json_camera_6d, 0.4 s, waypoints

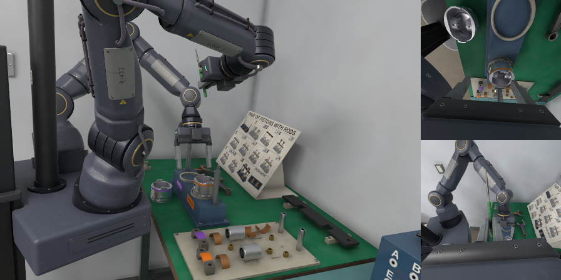R -16 -148 820, -50 18 84, 85 -5 52, 7. L -53 81 1006, 6 99 -14, 93 0 37, 91. Base. Camera 484, 10 -96 -25
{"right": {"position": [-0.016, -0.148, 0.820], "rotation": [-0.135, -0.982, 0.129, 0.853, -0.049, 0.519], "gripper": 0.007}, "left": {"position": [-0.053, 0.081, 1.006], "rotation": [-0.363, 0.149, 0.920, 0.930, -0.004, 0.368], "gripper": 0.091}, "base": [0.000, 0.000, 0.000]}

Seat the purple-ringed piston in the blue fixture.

{"right": {"position": [-0.015, -0.148, 0.820], "rotation": [-0.142, -0.982, 0.126, 0.853, -0.057, 0.518], "gripper": 0.000}, "left": {"position": [-0.136, 0.089, 1.045], "rotation": [-0.358, -0.160, 0.920, 0.932, -0.003, 0.362], "gripper": 0.091}, "base": [0.000, 0.000, 0.000]}
